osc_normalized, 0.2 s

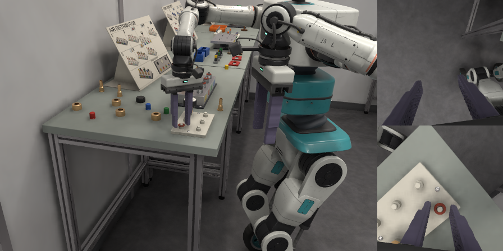R 448 47 894, 0 0 -100, 95 30 0, 36. L 300 400 1029, 0 0 -100, 0 -100 0, 68. Base. Camera 595 1098 1390, -15 -89 -43, -99 15 2

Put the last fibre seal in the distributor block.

[0.000, 0.002, -0.006, 0.000, 0.000, 0.000, 0.72, 0.000, 0.000, 0.000, 0.000, 0.000, 0.000, -0.06, 0.000, 0.000, 0.000]
